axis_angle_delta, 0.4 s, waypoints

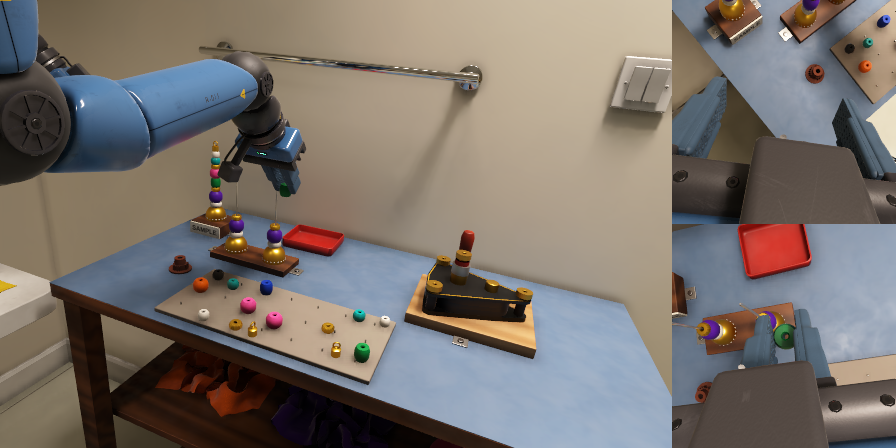R 565 -187 190, 64 3 -77, 5 -100 0, 20. L 464 120 239, 45 -45 -77, -70 -71 0, 94. Camera -67 -547 399, 86 35 -36, 41 -91 10

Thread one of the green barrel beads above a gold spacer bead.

right position: 3.1 3.7 2.7; rotation: 0.61 -0.08 0.79 0.2; gripper: 0.0
left position: 0.0 0.0 0.0
